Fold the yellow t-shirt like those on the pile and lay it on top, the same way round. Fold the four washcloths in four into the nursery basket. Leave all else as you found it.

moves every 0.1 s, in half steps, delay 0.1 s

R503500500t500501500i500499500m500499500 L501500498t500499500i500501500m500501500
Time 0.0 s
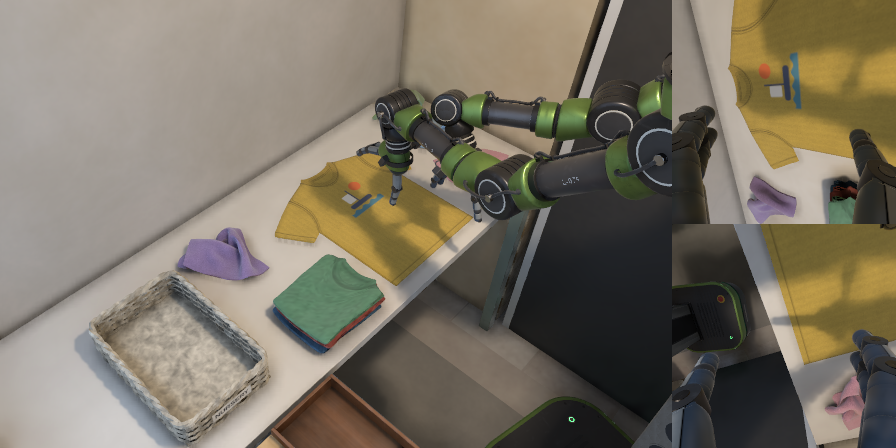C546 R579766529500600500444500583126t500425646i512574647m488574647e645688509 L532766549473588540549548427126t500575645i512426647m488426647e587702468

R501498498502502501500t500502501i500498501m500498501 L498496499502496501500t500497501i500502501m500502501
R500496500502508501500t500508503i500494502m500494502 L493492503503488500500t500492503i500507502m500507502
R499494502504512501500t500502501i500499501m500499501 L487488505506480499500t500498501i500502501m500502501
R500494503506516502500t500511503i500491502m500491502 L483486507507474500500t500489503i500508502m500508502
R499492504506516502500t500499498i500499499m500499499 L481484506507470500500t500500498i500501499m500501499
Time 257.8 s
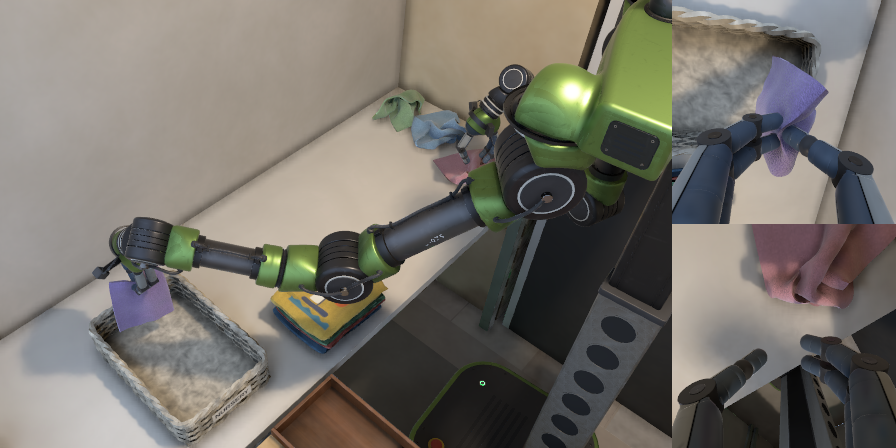C546 R599774577500600500596500529032t500475646i512524647m488524647e653751512 L403757456485598514429479567000t500507641i512491644m488490645e509718433

L503498500
L504498501
hold
hold
L503498500
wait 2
L499502502502498501500
L497506505
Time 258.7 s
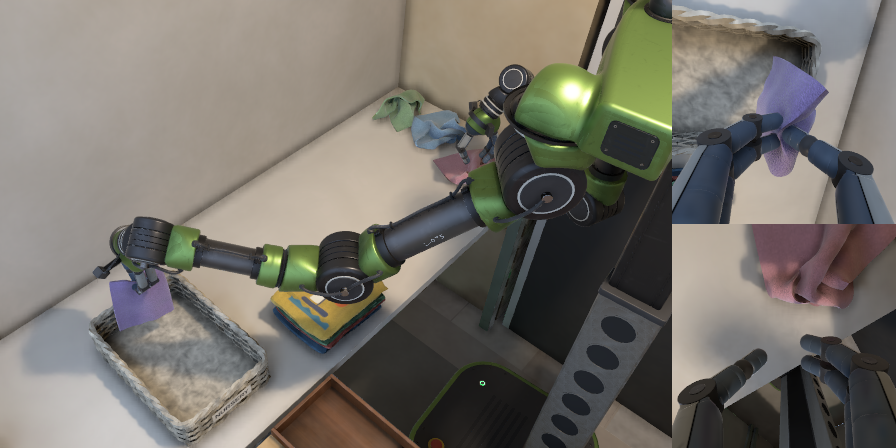C546 R599774577500600500596500529032t500475646i512524647m488524647e653751512 L403756456485598514429479567000t500507641i512491644m488490645e510719433

L490514510503498502500
L487522515505500503500
L482530519505500506500
L479534522507500507500
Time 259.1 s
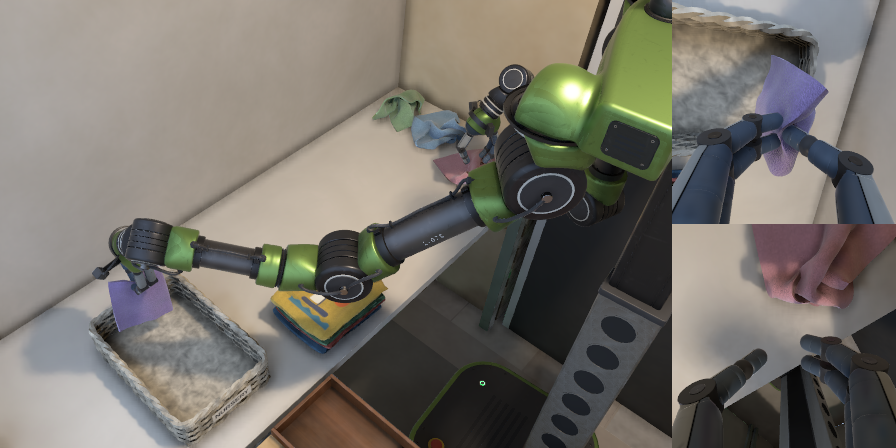C546 R599774577500600500596500529032t500475646i512524647m488524647e653751512 L402758458484597515429478567000t500507641i512491644m488491645e509718433

L478538521507500507500
L481540521507500507500
L483540517507500507500
L488538514507500507500
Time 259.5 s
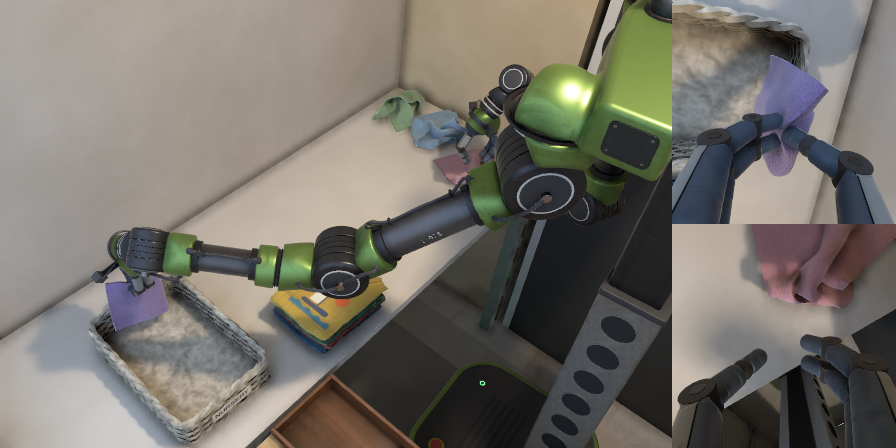C546 R599774577500600500596500529032t500475646i512524647m488524647e653751512 L398764461481596519430473566000t500507641i512491644m488491645e507716434

L495536507507498507500
L499534502507498507500i500519491
L504534498506498509500
L505532496508500510500
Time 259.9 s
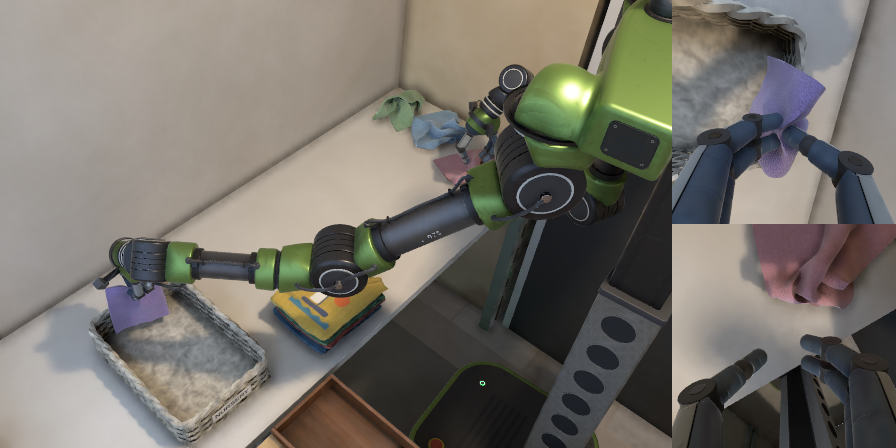C546 R599774577500600500596500529032t500475646i512524647m488524647e653751512 L396770463477595522431469565000t500507641i512491644m488491645e507716434

L506534495509500509500
L506532495509500509500
L506532495507500507500
L507532493507500507500
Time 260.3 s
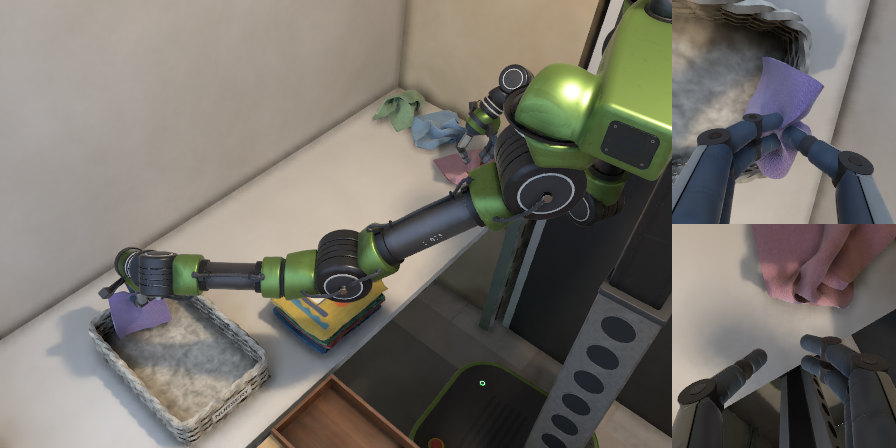C546 R599774577500600500596500529032t500475646i512524647m488524647e653751512 L397775462473593526432463564000t500507641i512491644m488491645e509718433

L510532492507500507500
L512532489507500507500
L516530487507500507500t500478487
L519530484507500507500
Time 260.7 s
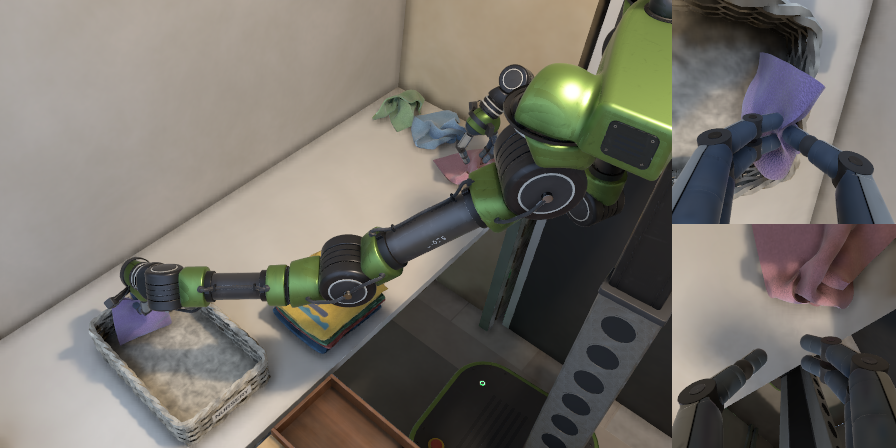C546 R599774577500600500596500529032t500475646i512524647m488524647e653751512 L398780462470591529434458562000t500507641i512491644m488491645e511720432

L524530480507500507500
L526530477507498507500
L528532474507498507500
L530530472507500507500
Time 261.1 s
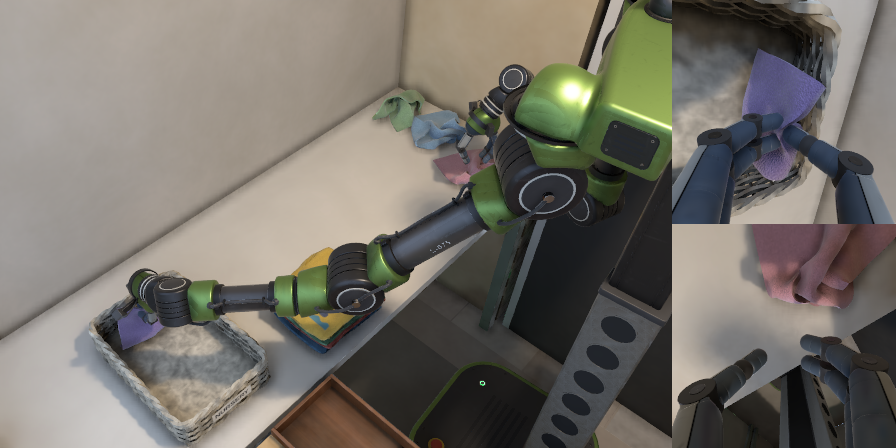C546 R599774577500600500596500529032t500475646i512524647m488524647e653751512 L400784459467589532435454561000t500507642i512491644m488491645e515724430

L531530473507500507500
L530528475507500507500
L528528474507500507500
L527528475505500506500
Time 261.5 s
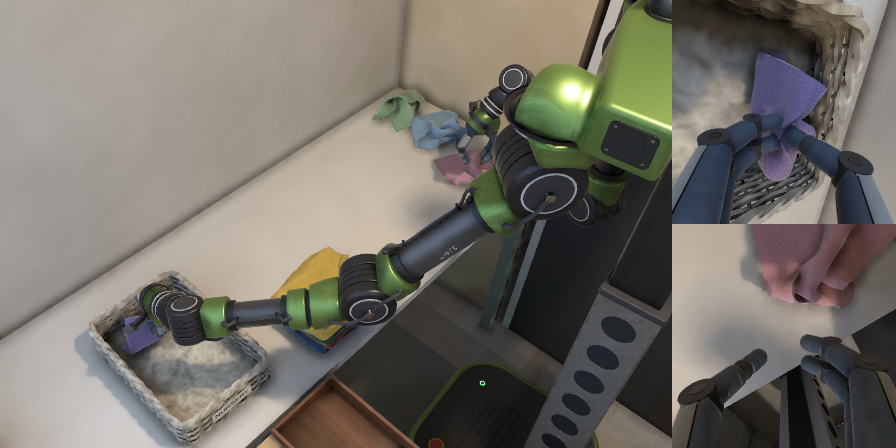C546 R599774577500600500596500529032t500475646i512524647m488524647e653751512 L405789455463586535437449559000t500508642i512491644m488491645e520729428

L528530474507500505500
L530530475507500505500
L531530473508500506500
L528528474507500507500
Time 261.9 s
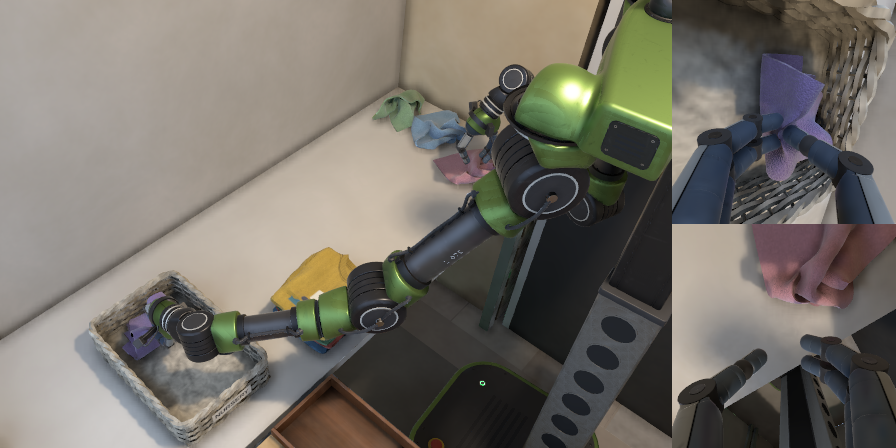C546 R599774577500600500596500529032t500475646i512524647m488524647e653751512 L409793451461584537439446558000t500508642i512491644m488491645e524732426

L528528474505500506500
L524524476504500505500
L520518482
L515514489503500502500
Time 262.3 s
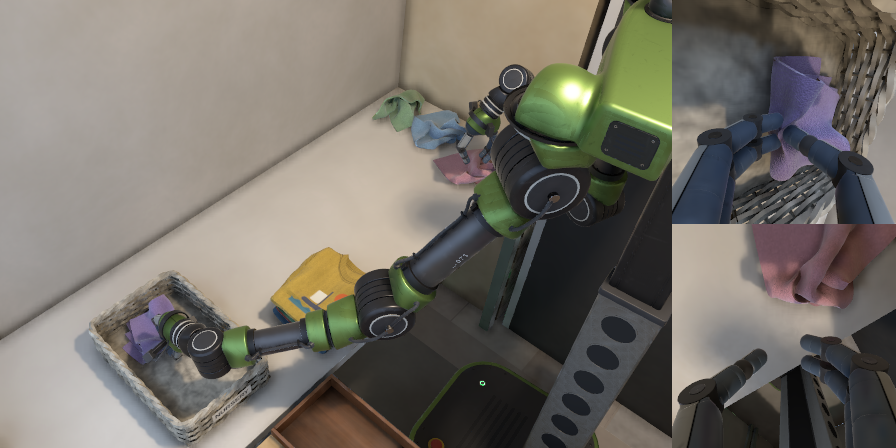C546 R599773577500600500596500529032t500475646i512524647m488524647e653751512 L413798447458582540441442556000t500508642i512491644m488491645e528735424

L510508492
hold
hold
hold
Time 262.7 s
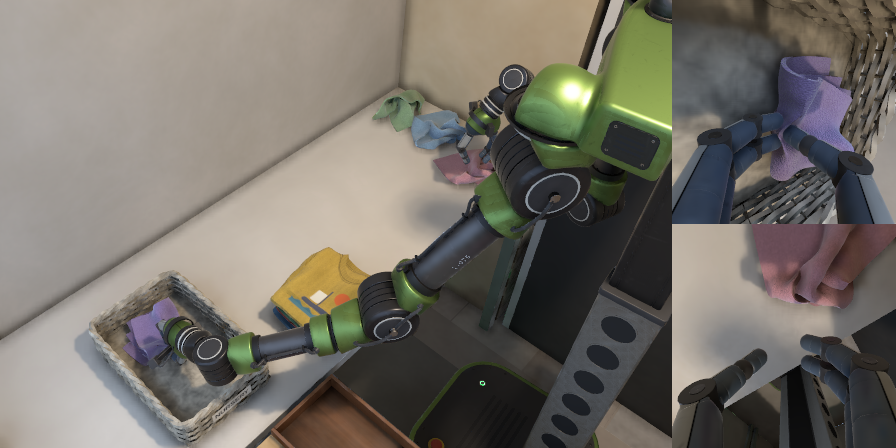C546 R599774577500600500596500529032t500475646i512524647m488524647e653751512 L414799446457581541441441555000t500508642i512491644m488491645e529735424

hold
Lt500480489i500517492m500518492
Lt500481490i500516493m500516492
L501498498t500486493i500512495m500512494
L502498497t500490496i500508497m500509496
Lt500492497i500507498m500507497
L505496496t500498500i500502500m500502499
L507496497t500508502i500494501m500494501
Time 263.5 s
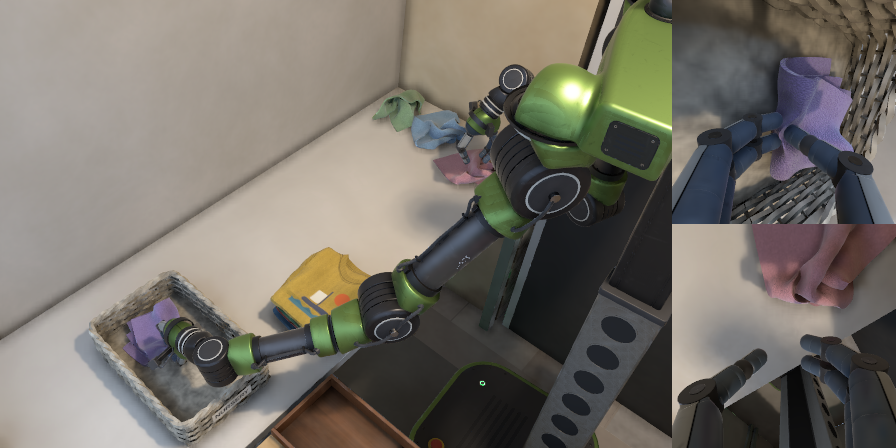C546 R599774577500600500596500529032t500475646i512524647m488524647e653751512 L414799446457581541441441555001t500509643i512490645m488491645e529735424

L508496496t500510502i500492501m500491501
L508496496t500513502i500489501m500488501
L506496495i500492501m500492501
L506496495t500507501i500494500m500494500
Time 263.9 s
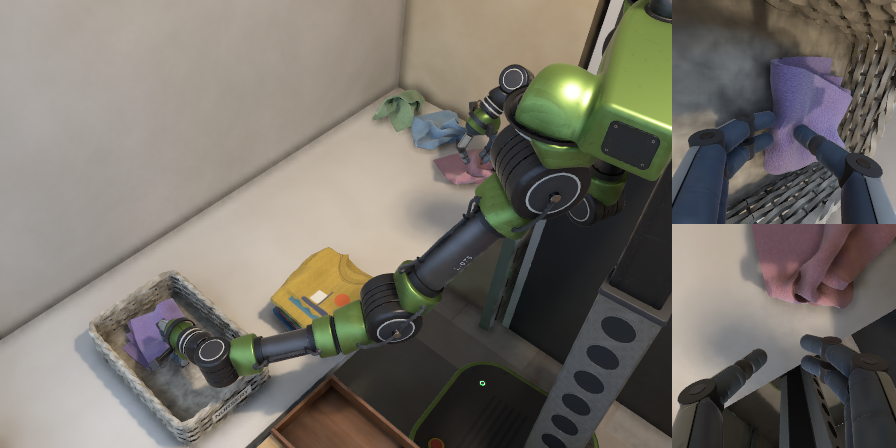C546 R599774577500600500596500529032t500475646i512524647m488524647e653751512 L415799445457581541441441555022t500520645i512481647m488481646e530736423

L507494493
L507494493t500504500i500495500m500495500
L507494493
L507490493
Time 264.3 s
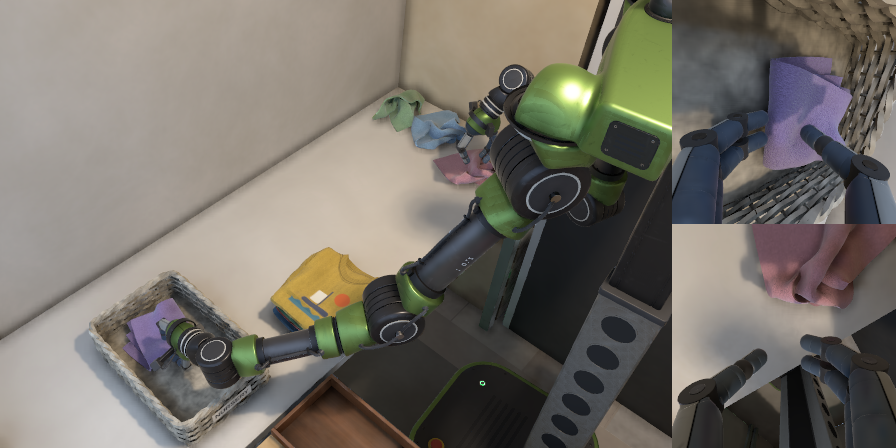C546 R599774577500600500596500529032t500475646i512524647m488524647e653751512 L416798444457581541441441555033t500526646i512476647m488476646e532737423

L510486492498500499500i500499500
L511476491495500497500
L512468489493500495500
L514458488491500491500
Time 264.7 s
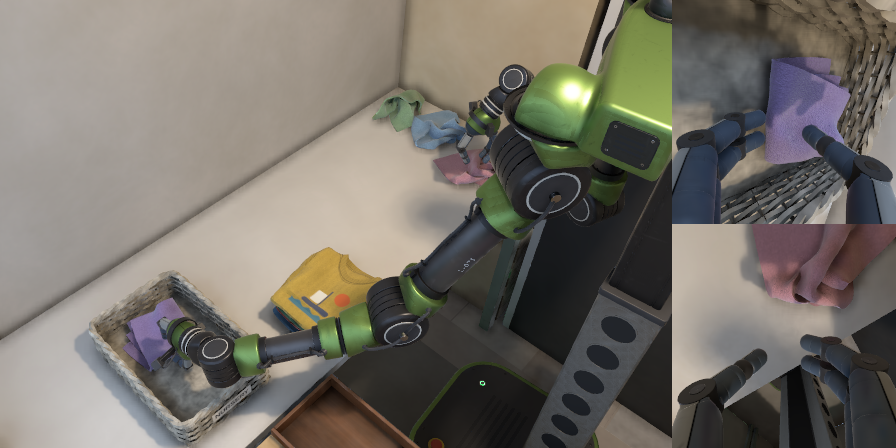C546 R599774577500600500596500529032t500475646i512524647m488524647e653751512 L417796443458582540441442556035t500527645i512474647m488474647e533738423

L514452488490500490500
L512448489489500488500
L510448492489500488500
L505450496489500488500
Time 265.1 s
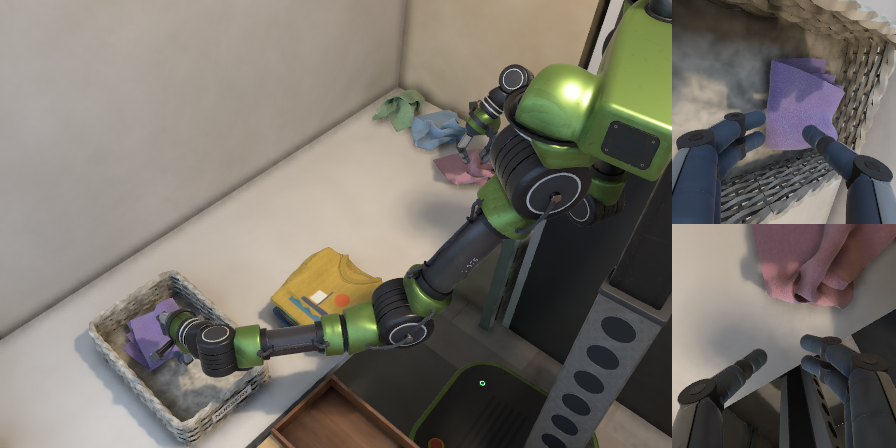C546 R599773577500600500596500529032t500475646i512524647m488524647e653751512 L419789441462586536438448559036t500527645i512474647m488474647e536739424

L502450501488500486500
L497450508486500485500
L492450514483502483500
L488448521481502482500
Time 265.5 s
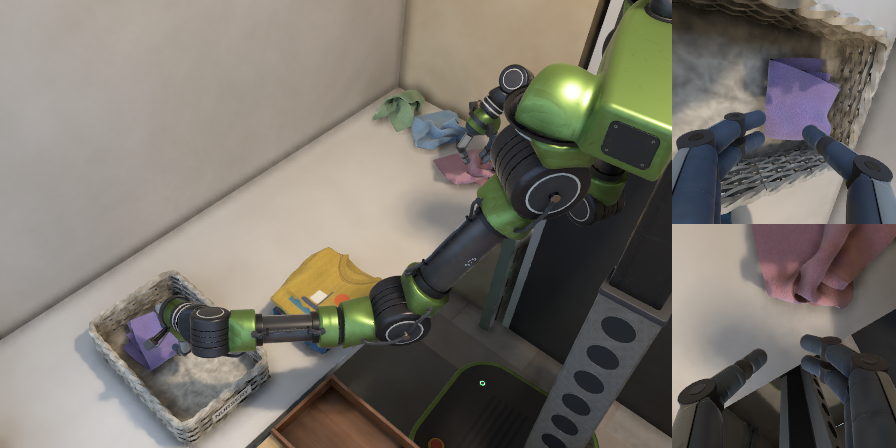C546 R599773577500600500596500529032t500475646i512524647m488524647e653751512 L419781441469590530434457562036t500527645i512474647m488474647e535739424

L484446523479502481500
L483448527481502479500i500501500m500501500
L483450527481502479500
L483454527482504480500
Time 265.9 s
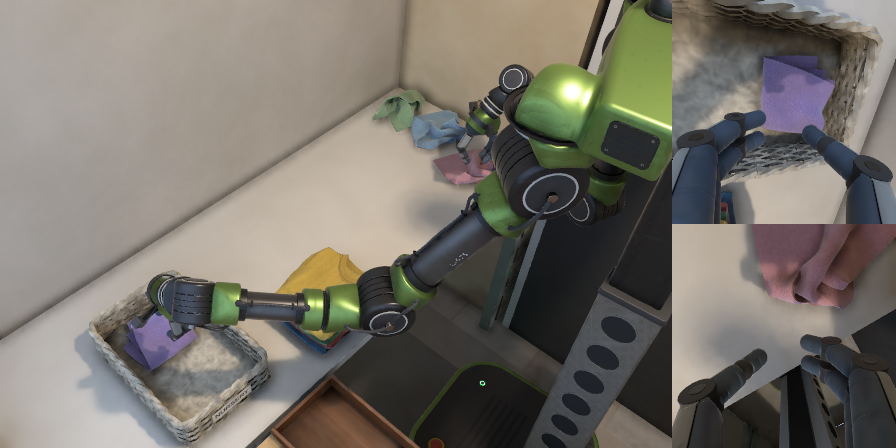C546 R599774577500600500596500529032t500475646i512524647m488524647e653751512 L417774445479595521431470566035t500527645i512474647m488474647e528735426

L484458526483504483500
L487466522486502485500t500499500
L490474518490502490500
L495482511493500493500
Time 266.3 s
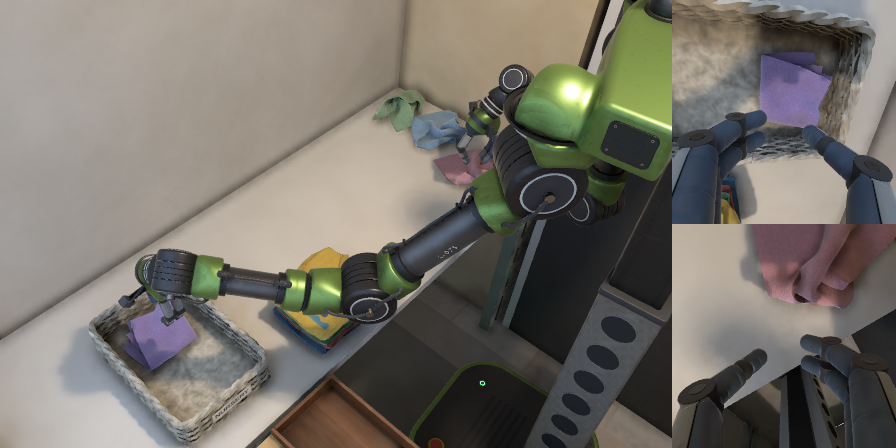C546 R599774577500600500596500529032t500475646i512524647m488524647e653751512 L415768448488598513430483570034t500527645i512475647m488475646e520729429

hold
L500494503498500499500
hold
hold
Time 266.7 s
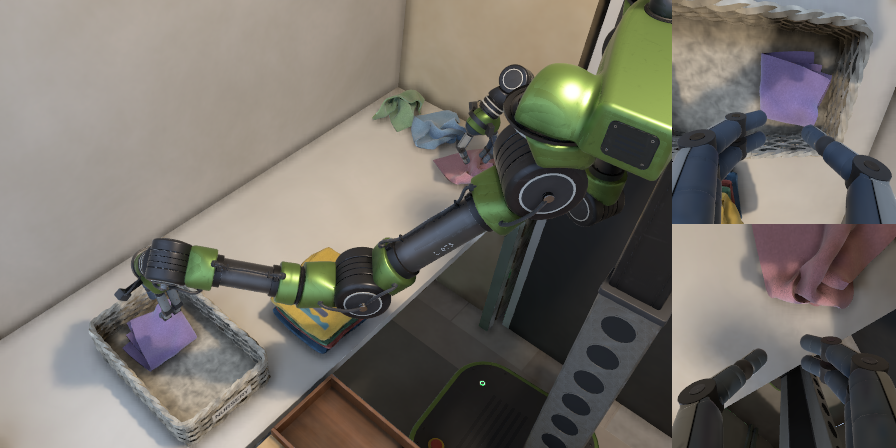C546 R599774577500600500596500529032t500475646i512524647m488524647e653751512 L414766450490599510430486570034t500526645i512475647m488475646e517726431

hold
L506498502
R502502501 L514496505500502500500
R500502503499502502500 L524490512498502499500
R500502507 L533486519498504499500
R499500509500504500500 L546482528498504499500
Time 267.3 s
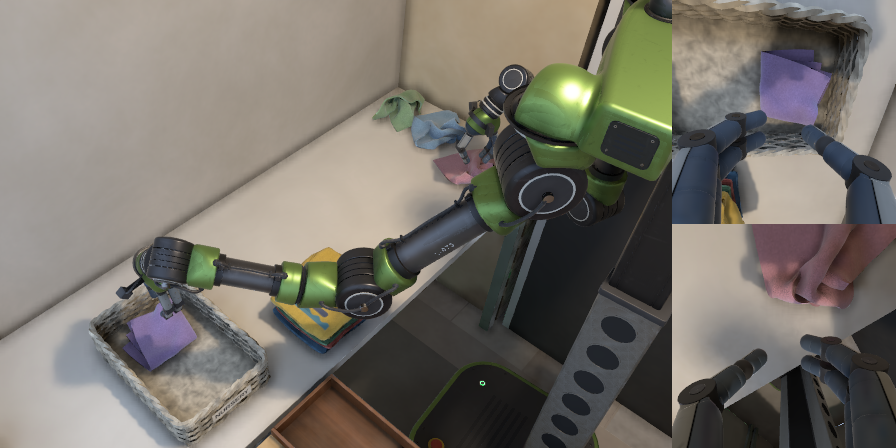C546 R599774577500600500596500529032t500475646i512524647m488524647e653751512 L415766450490599510431486571034t500526645i512475647m488475646e518727431

R496500512500506500500 L555478534498506499500
R497500515500506500500 L566474539497508498500
R496502517500508500500 L571472542497508498500
R496502519500508500500 L578472545498510496500
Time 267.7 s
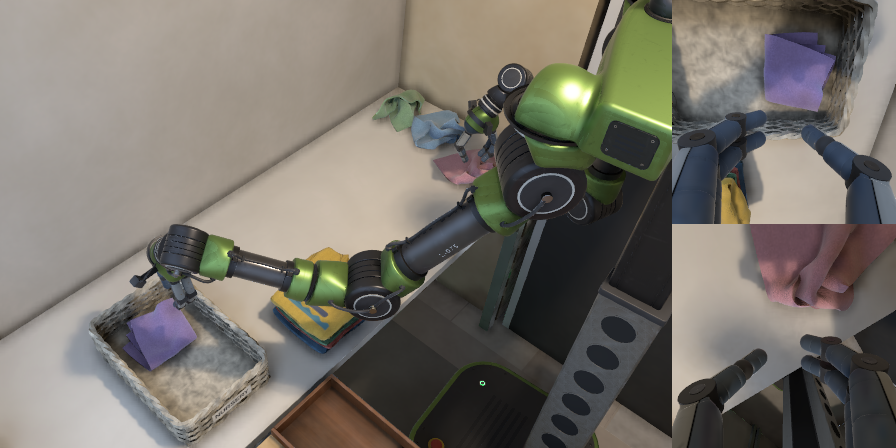C546 R598774579500600500596500526032t500475646i512524647m488524647e652751513 L422763455491599510432487573034t500526645i512475647m488475646e523731433

R495502521502510501500 L582474548498510496500
R494502523502510501500 L583476549498510496500
R493502524502512501500 L585480550498510496500
R492502526500512500500 L582482548497510498500
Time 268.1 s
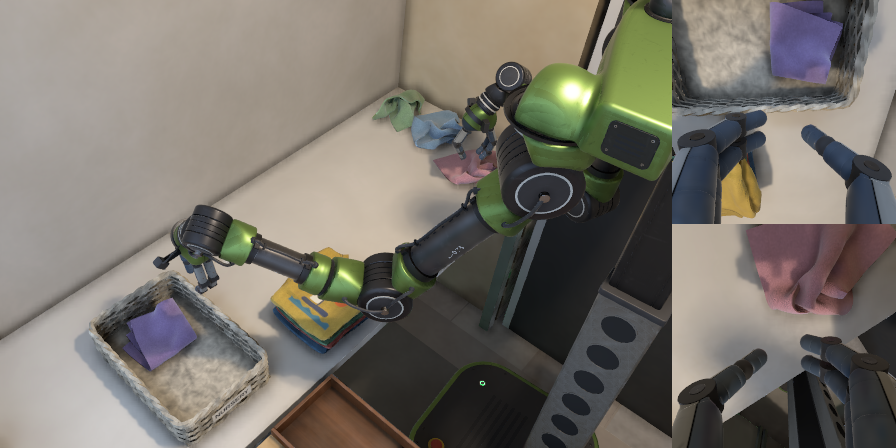C546 R597774582500600500598500522032t500475646i512524647m488524647e651751515 L434759462493599508436489576034t500526645i512475647m488475646e530736436

R490502528500512500500 L580488546497510498500
R490502528500512500500 L577494544497510498500
R491502530500514500500 L577498544500512497500
R491502530500514500500 L579500544500512497500
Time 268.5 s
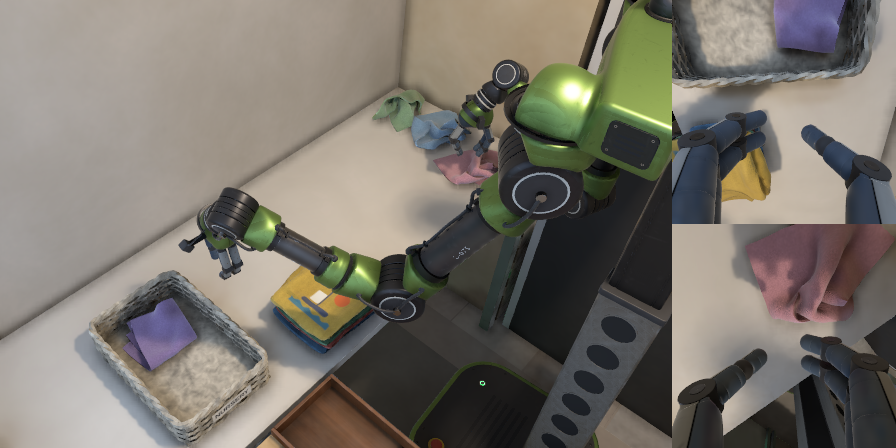C546 R596774586500600500599500516032t500475646i512524647m488524647e649751518 L446756470494600507440491579034t500526645i512475647m488475646e537740438

R491504530500514500500 L584502544500514497500
R490502532502514501500 L589502548497516498500
R490502532502516501500 L593504548497516498500
R490502532502516501500 L598504552497518498500
